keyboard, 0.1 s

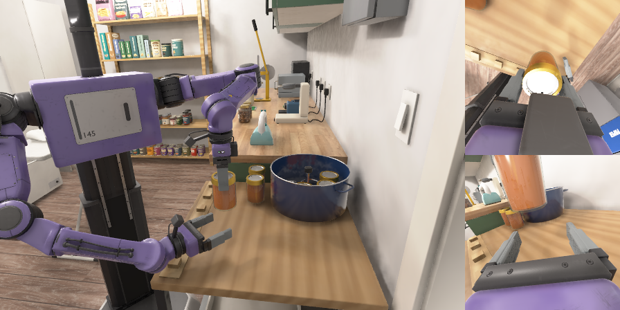R -67 497 686, 81 0 58, 58 0 -81, 92. L -45 361 722, 0 100 1, 6 1 -100, 71. Base. Camera 586, -2 36 93, 100 5 0

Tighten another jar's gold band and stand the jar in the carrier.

L> a6 f15 s9 x10
